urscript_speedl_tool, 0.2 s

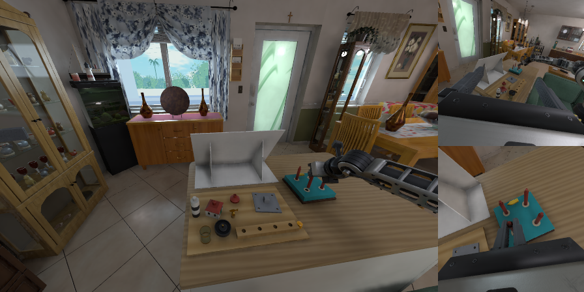R 385 371 482, 6 71 70, 100 0 -8, 10. L -308 95 178, 82 7 57, 56 5 -82, 110. Base. Camera 494, 0 45 89, 100 0 0

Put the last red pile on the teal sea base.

speedl(in_tool([-0.016, -0.010, 0.015, 0.00, 0.00, 0.00]), a=5) # right
rq_move(255) # right
speedl(in_tool([0.000, 0.000, 0.000, 0.00, 0.00, 0.00]), a=5) # left
rq_move(0) # left
set_base([0.000, 0.000, 0.00])
